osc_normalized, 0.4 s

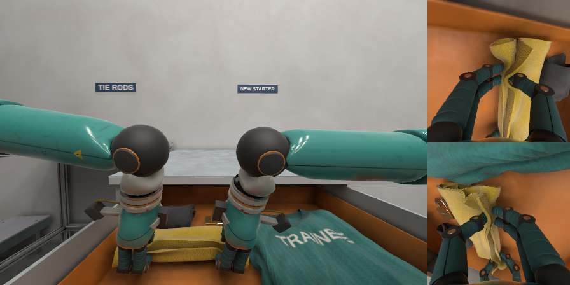R 449 -22 33, 29 20 -94, -96 1 -30, 4, tips 0 -24 145, 12 -3 145, -12 -3 145. L 447 141 35, 30 18 -94, 95 1 30, 3, tips 0 22 144, 12 1 144, -12 2 144. Base. Head 0 3. Camera 180 0 276, 100 0 -5, 0 -100 0

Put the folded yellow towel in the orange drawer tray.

[-0.009, 0.001, -0.003, 0.000, 0.000, 0.000, 1.00, 0.000, 0.000, 0.000, 0.000, 0.000, 0.000, 0.000, 0.000, 0.000, -0.013, 0.004, -0.005, 0.004, 0.004, 0.004, 1.00, 0.000, 0.000, 0.000, 0.000, 0.000, 0.000, 0.000, 0.000, 0.000, 0.000, 0.000, 0.000, 0.000, 0.000]
